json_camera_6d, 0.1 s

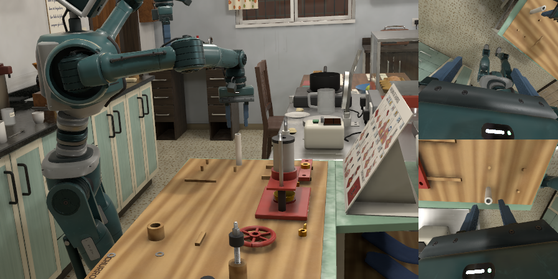R 92 -54 1681, 6 96 26, -100 6 -2, 44. L -147 -342 1795, 6 96 27, 13 26 -96, 110. Base. Camera 1442, -6 -96 -27
{"right": {"position": [0.092, -0.054, 1.681], "rotation": [0.034, 0.263, -0.964, -0.998, 0.064, -0.017], "gripper": 0.044}, "left": {"position": [-0.147, -0.342, 1.795], "rotation": [0.990, -0.089, 0.107, 0.127, 0.259, -0.957], "gripper": 0.110}, "base": [0.000, 0.000, 0.000]}

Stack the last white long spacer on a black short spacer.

{"right": {"position": [0.093, -0.050, 1.682], "rotation": [0.033, 0.270, -0.962, -0.998, 0.064, -0.016], "gripper": 0.044}, "left": {"position": [-0.147, -0.342, 1.794], "rotation": [0.990, -0.089, 0.107, 0.127, 0.259, -0.957], "gripper": 0.110}, "base": [0.000, 0.000, 0.000]}
